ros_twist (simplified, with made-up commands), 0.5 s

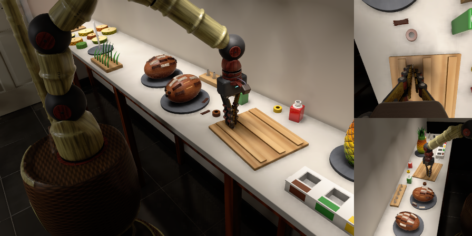R 552 -182 885, 0 0 -100, 100 0 0, 6. Base. Camera 40 -921 1510, 31 77 -55, 89 -44 -11

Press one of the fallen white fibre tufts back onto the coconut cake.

twist: {linear: {x: 0.017, y: 0.000, z: 0.000}, angular: {x: 0.00, y: 0.00, z: 0.00}}
gripper: {position: 0.008}
cmd_vel: {linear: {x: 0.000, y: 0.000}, angular: {z: 0.000}}
